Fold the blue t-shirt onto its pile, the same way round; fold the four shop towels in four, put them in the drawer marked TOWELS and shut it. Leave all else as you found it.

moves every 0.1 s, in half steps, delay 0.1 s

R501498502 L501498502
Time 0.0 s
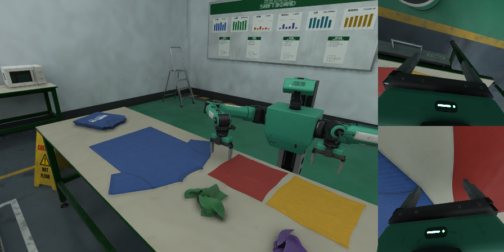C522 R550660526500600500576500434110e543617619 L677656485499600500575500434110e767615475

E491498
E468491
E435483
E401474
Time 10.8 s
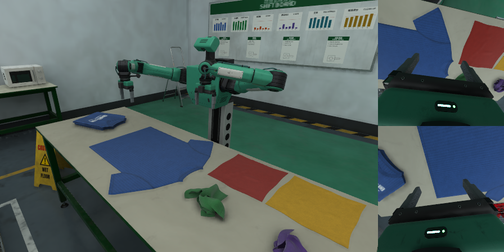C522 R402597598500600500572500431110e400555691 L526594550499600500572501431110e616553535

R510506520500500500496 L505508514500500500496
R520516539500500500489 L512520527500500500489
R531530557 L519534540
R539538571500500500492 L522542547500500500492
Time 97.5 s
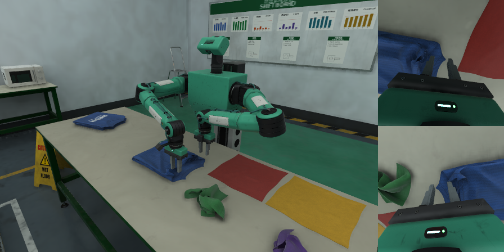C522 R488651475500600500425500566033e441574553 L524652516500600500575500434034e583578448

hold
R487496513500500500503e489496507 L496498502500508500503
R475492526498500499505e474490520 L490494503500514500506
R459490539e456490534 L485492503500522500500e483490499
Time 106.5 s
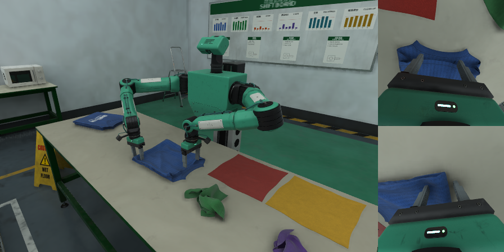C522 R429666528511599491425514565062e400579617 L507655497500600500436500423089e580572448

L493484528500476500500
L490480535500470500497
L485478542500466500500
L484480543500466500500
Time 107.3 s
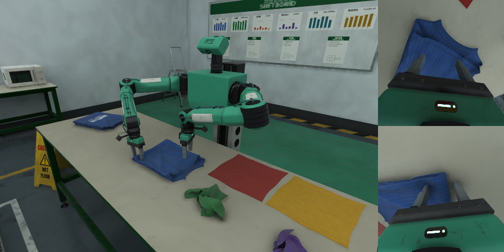C522 R429666528511599491425514565062e399579617 L500648513500600500477500403081e563570451

L475494549500466500500
L475498552498466499496
L474500553497468498500
L470500558496468499500
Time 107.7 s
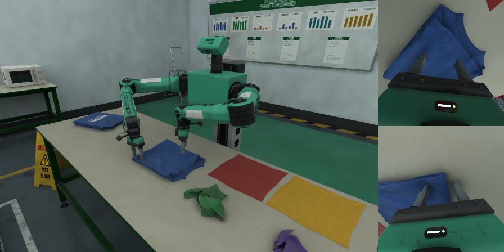C522 R429666528511599491425514565062e400579617 L494648524501600498502498400077e550571455

L466500560496466499500
L466500563496466499497e421502543
L464500563496466499500e422502548
L461500566496466499500e423506549
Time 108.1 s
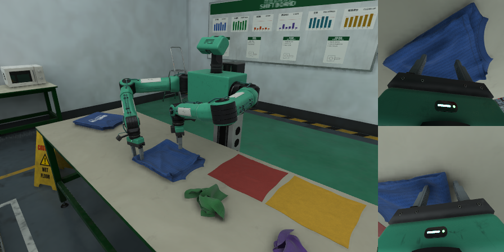C522 R429666528511599491425514565062e400579617 L487648535503600496524495403074e533571464

L460502565497466498500e427512555
L458502564496466499496
L459504562496468499500
L456500560496468499500
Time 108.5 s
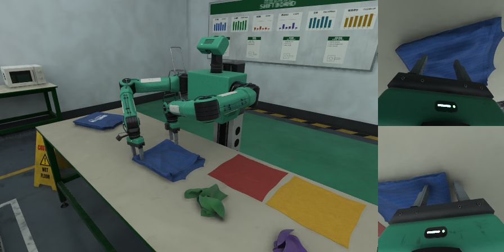C522 R429666528511599491425514565062e400579617 L477649550506600493550491414070e518573476

L457504558497466498500
L457506555496466499497
L460514548496472499500
L464522540497480500500
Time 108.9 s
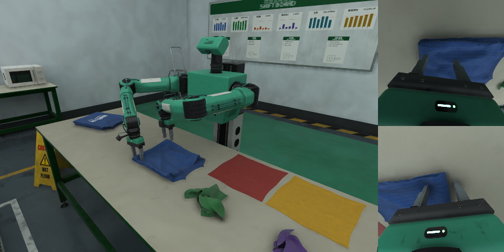C522 R429666528511599490425514565062e400579617 L467651562510599492569487429067e507577489

L472526529497486500500e476512534
Re501498496 L481524518497490500500
L490514510499494502500
hold
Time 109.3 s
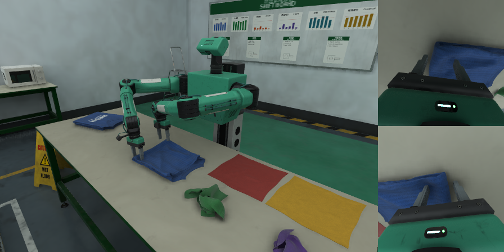C522 R429665528511599491425514565062e400578617 L462655566511599491574485435067e502578496

hold
hold
hold
hold
L503502500
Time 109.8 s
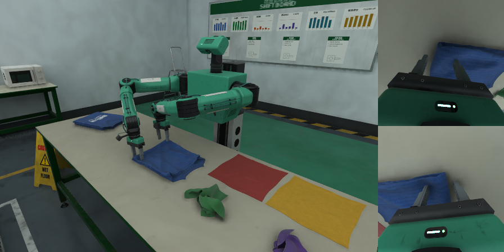C522 R429666528510599491425514565062e400578617 L462656566510599491575486435067e502578495

L503508500
L503514500
L503518500
L503520500502500501500
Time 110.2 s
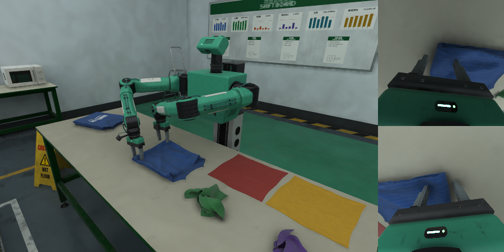C522 R429666528510599491425514565062e400578617 L462659566510599491575486435067e502580496

L502520501
L502518501
L503518500
L503518500
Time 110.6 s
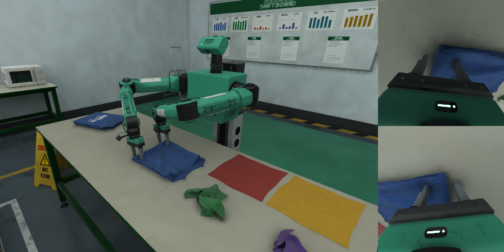C522 R429666528510599490425514565062e400578617 L462664566510599491575487435067e502583496

L503516500502500501500
L502512501
L501508498
hold
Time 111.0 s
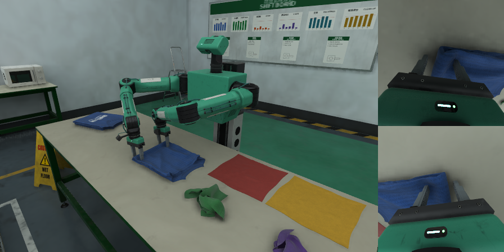C522 R429666528510599491425514565062e400578617 L462666566510599492575487435067e503585496

L503500500
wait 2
R506500499500500500494 L505500496498500499489
R508500496500500500486 L509502495497500498481
R509500495500500497500 L511502493497500498500
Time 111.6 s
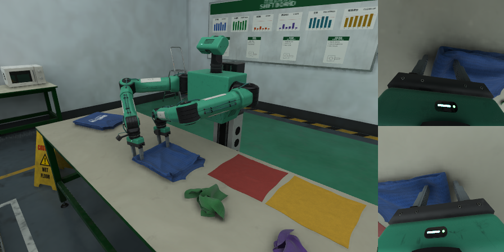C522 R430666528510599490425514565049e400578616 L463667566511599491575486435048e503585496

R509500495496502495490 L511502493495500496490
R509500495495502494490 L509500492494500495490
R509500495495500494490 L508500493495500494492
R511500493493500492490 L509500495493500492500
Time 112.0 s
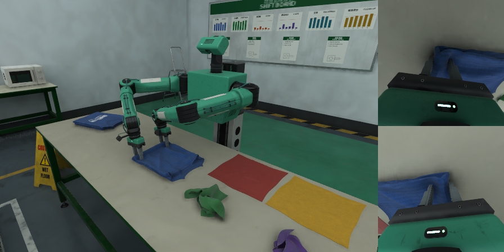C522 R431665526514598488426519565031e399580617 L464667564514598487574481435031e502584497

R509502495492500491492 L509500495490500490492
R509500495489500489500 L509500495487500487500
R509502495487500485492 L509502495487500485492
R511502493490500490500 L509500495491500488500
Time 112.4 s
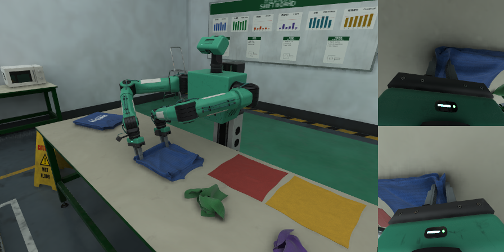C522 R433665525522596481428529563017e399583622 L466667563522596480572470437017e499584501

R508500493495500496493 L508500493496500495493
R509500495498500499500 L509498492
R509500495 L508498493
hold
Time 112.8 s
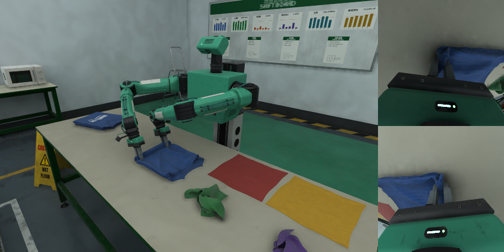C522 R434665524526594477429534562013e399584622 L467666562526594478571466438014e499584501

hold
R503500500500500500490 L503502500500500500490
hold
R503502500502500501497 L503502500499500502496
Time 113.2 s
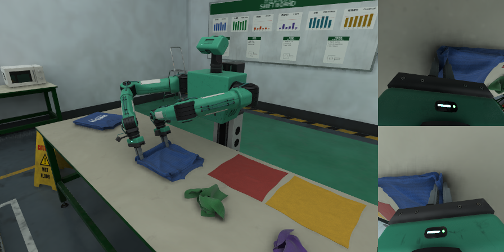C522 R434665524526594477429535562011e399584622 L467666562526594477571465438011e499584501

R502502501502500501495 L503502500500500503494
R502500501500500500494 L503502500502500501494
hold
hold
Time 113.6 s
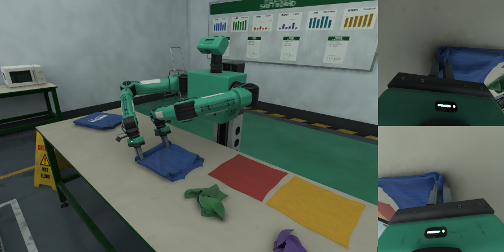C522 R434665524526594477429535562011e399584622 L467666562526594477571466438011e500584501

hold
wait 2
R506486495503500502500 L506488495503500502500
R512470491504500505500 L512470491504500505500
R519450485507500508500 L519448485505500506500
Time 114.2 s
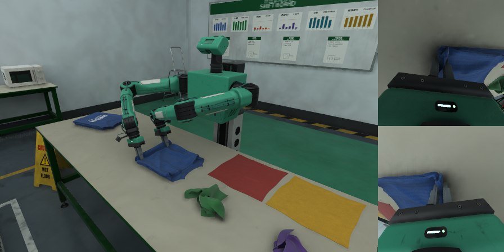C522 R435662523525594478429533562010e399583621 L468663561524595479571468438011e501582498

R526436480508500509500e504456462 L525432481507500508500
R530430475507498511500e502470471 L530426475508500509500e535454446
R532430472509498512500e512454449 L534430473510500510500e523472470
R535434471510500510500e516442441 L535432471510500510500e546460444
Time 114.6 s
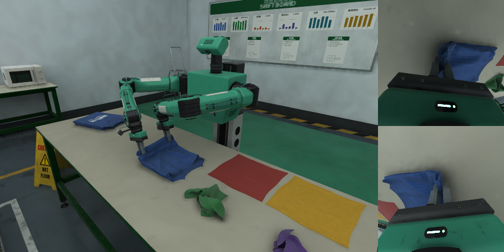C522 R440651519519597483427526563010e400574613 L473650557519597483573475436011e508573488

R537432468510500510500 L537434468510500510500
R539434470510500510500 L539434467510500510500
R539428467510500510500 L537434468510500510500
R537432468510500510500 L538434471508500509500
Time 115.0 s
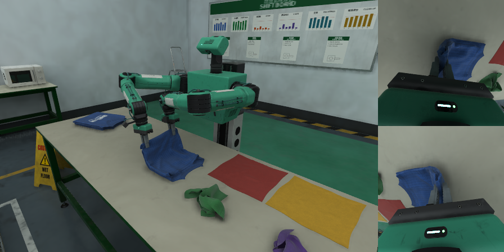C522 R448635512511599491426514565010e405563600 L481635549510599491575487435011e520565475

R536430470508500509500e531452448 L535432471507500508500
R536430470505500509500 L535430471506500505500
R537428468505500506500 L535428471506500505500
R536428470505500506500 L535428471505500506500
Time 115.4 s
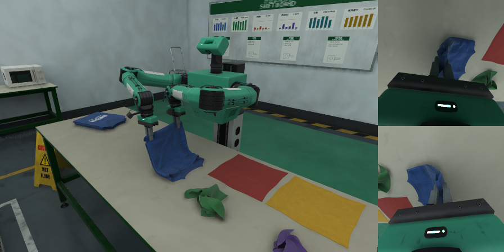C522 R456620505505600496425506566010e412553590 L488620543505600496575494434011e532558467

R534426473505500506500e535460459 L532428475504500505500
R528426481505500506500e534456466 L529428479505500504500
R519424485504500505500e531456476 L524426483505500504500
R512418491502502504500 L519420485503504502500
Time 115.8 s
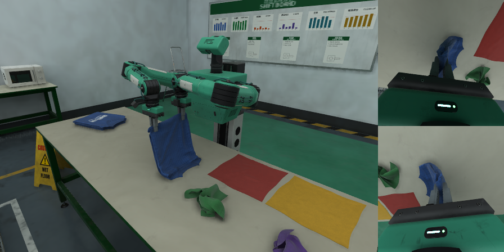C522 R461604500501600499425501566010e419544583 L494604538501600499575499434010e543551462

R506412495502506501500 L515412487502506501500
R504406495500508500500 L511406489500506500500
R501406496500506500500e522460497 L510406490500506500500e528456504
R502412497500506500500e524460498 L510414490500508500500e525460504
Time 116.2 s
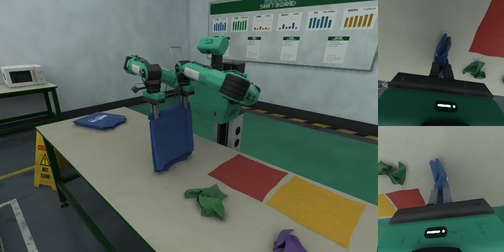C522 R462585498500600500428500569010e423535583 L497585535500600500572500431010e550542462

R503426500500508500500e520468498 L511428489500508500500
R500446503500514503500 L511446489500514500500
R496462505500520503500 L511462486500520500500
R491474508500524500500 L511474483500524500500e524492496
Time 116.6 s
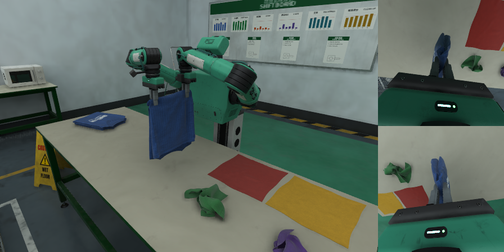C522 R462574498499600500433500575010e426529584 L499573532500600500566500425010e554538462

R486476515500526500500 L510478480500526500500e530484498
R483480522500528500500 L510480480500528500500e529490495
R482482526500528500500 L510482480500528500500e528492494
R479484527500528500500 L510486477500528500500e529492495
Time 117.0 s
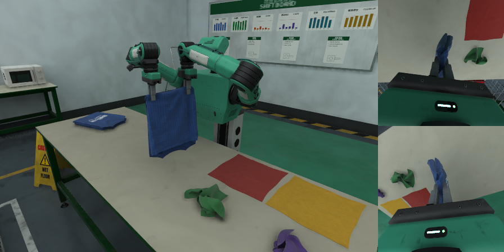C522 R459569502500600500451500587010e425527588 L501569527500600500549500413010e561535461

R480486525500528500500 L507486478498528499500e525496494
R483488525500528500500 L504488478500528500500e522494497
R484488523500528500500 L503488480500528500500e524490498
R487490523502530501500 L502490481499528502500e518498496
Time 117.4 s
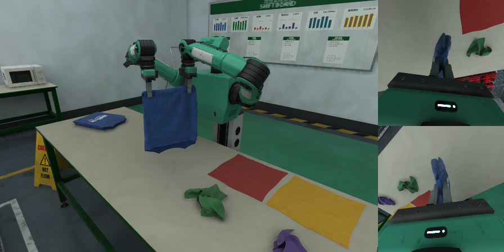C522 R455567506500600500467500595010e423524594 L502567522500600501532500405010e567533460

R489490527502530501500 L503490480499528502500e512508494
R491490528500528500500 L502490478500528500500e514504495
R491490528500528500500 L499490479500528500500e516494499
R492492529500528500500 L498492480498528499500e514496498
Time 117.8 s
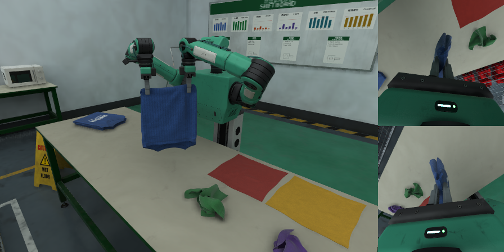C522 R452565512500600500491500600010e422522599 L502565517500600500510500400010e570533460

R497492530500528500500 L498492480500528500500e513496500
R497492530500528500500 L495494481500528500500e514494501
R498494529500528500500 L494494482499528502500e506498499
R498496529500528500500 L491494483499528502500e497506498
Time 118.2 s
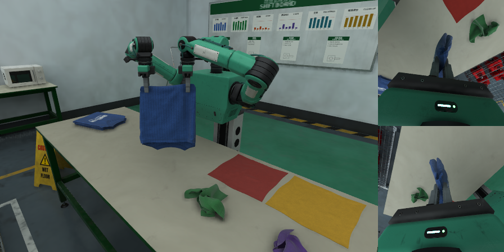C522 R451564518500600500511500599010e420520605 L501564512500600500489500401010e573531460

R499496527500528500500 L488496483500528500500e500500500
R502496527500528500500 L488498486500528500500e502492504
R503496528500528500500 L487496487500528500500e496498502
R503494528502528501500 L487496487500528500500e490508497
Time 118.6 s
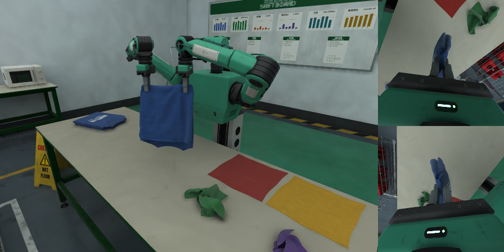C522 R451563523500600500531500595010e420518611 L498563508500600500469500405010e573531460

R503496528502528501500 L485498486500528500500e488512496
R505496526500528500500 L484498485499528502500e494500501
R506498528500528500500 L485498486499528502500e498490506
R508496529500528500500 L485496486499528502500e495496504
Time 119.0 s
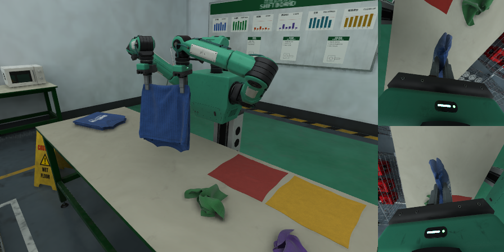C522 R451563528500600500547500588010e420516616 L495563505500600500452500412010e572531460

R511496529500528500500 L484496488500528500500e486508499
R510498526500526500500 L484498488500526500500e482514496
R508498522500524500500 L484498488500524500500e486508499
R506498518500518500500 L489498491500518500500e492500501
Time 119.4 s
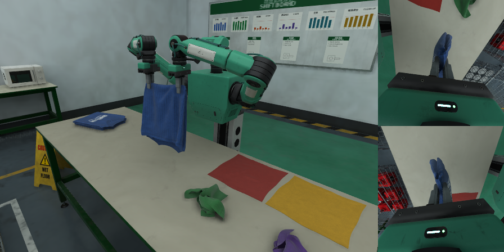C522 R453563534500600500565500576009e421514621 L491563502500600500435500424010e569532460

R506498515500514500500 L494498495499514502500e498494503
R505498509
L500498500
hold
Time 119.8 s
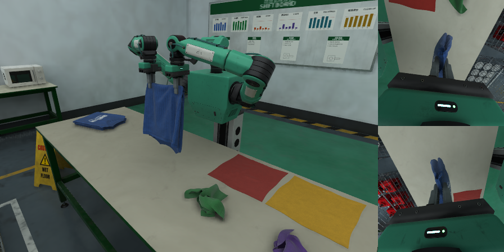C522 R454563536500600500570500572009e421513623 L490563501499600500430499428010e569531461

L502498501
hold
hold
hold
hold
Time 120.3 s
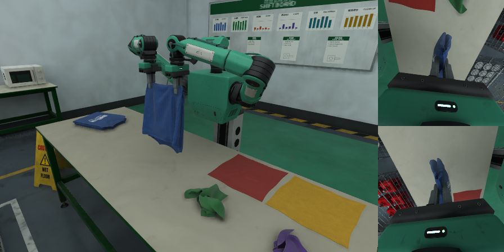C522 R454563536500600500569500572009e421513623 L490563501500600500430500428010e569531461

hold
hold
hold
B500498499
B501494498
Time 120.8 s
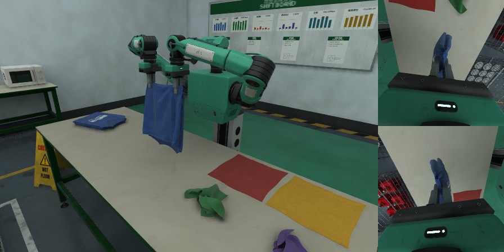C522 R454563536500600500569500572009e421513623 L490563501499600500430500428010e569531461

B503488496
B504481494
B504475492
B505469490
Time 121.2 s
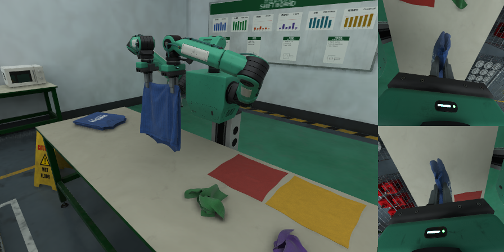C522 R445563543500600500571500570009e415513629 L480563507499600500429500430010e560531465

B507464487
B508459486
B508454484
B509448483
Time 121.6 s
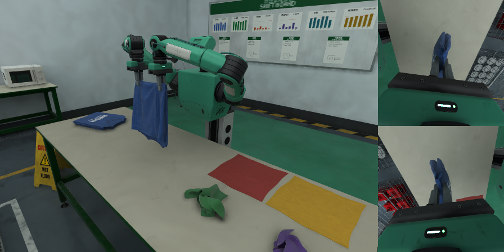C522 R430563556500600500574500568009e402513645 L464563519499600500426500432010e540531474

B510444481
B510441480
B510438479
B511434478
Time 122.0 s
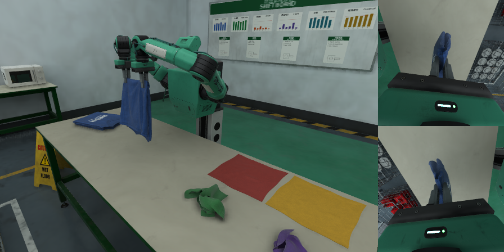C522 R403563581500600500578500563009e383513669 L434563542500600500422500438010e512531490

B512431477
B512429476
B512428475
B513427475
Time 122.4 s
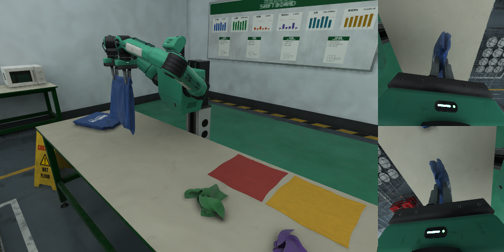C522 R376563610500600500582500557009e364513698 L405563569500600500418500443010e479531511

B513426475
B512427475
B512426475
B512428475
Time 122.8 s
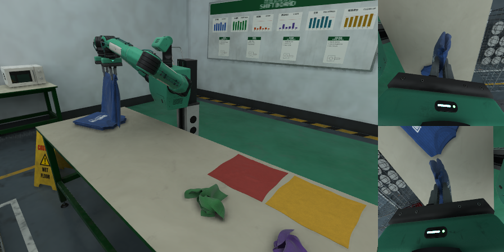C522 R351563642500600500586500551009e345513731 L376563599500600500414500450010e446531536

B512429476
B512431477
B512433478
B511437478
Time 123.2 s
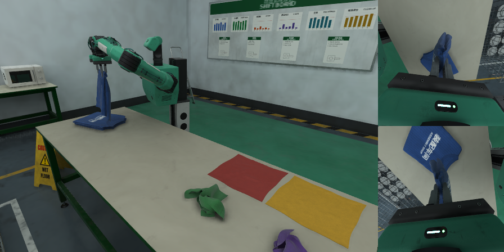C522 R330563674500600500590500545009e330513763 L352563629500600500410500456010e417531561

B510440479
B509444481
B509448483
B509452484
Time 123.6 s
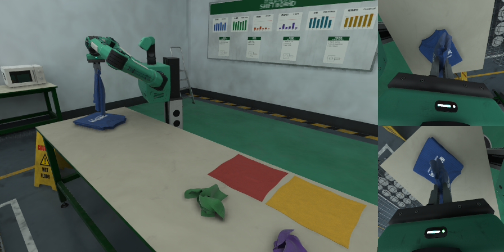C522 R315563700500600500592500540009e319513790 L334563654500600500408499461010e394531583

B508457485
B507463487
B506468489
B505473491
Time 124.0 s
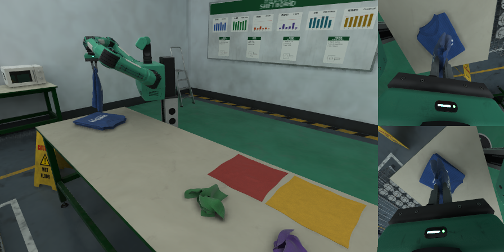C522 R305563717500600500593500536009e312513808 L323563670500600500407500464010e380531599

B503480493
B502486495
B501492497
hold
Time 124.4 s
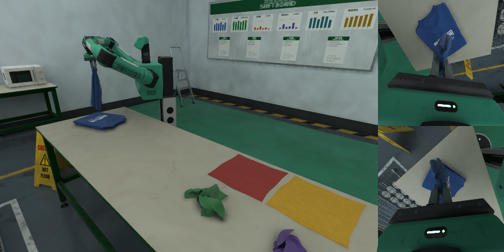C522 R302563724500600500594500535009e310513816 L320563676500600500406500465010e374531605

hold
hold
hold
hold
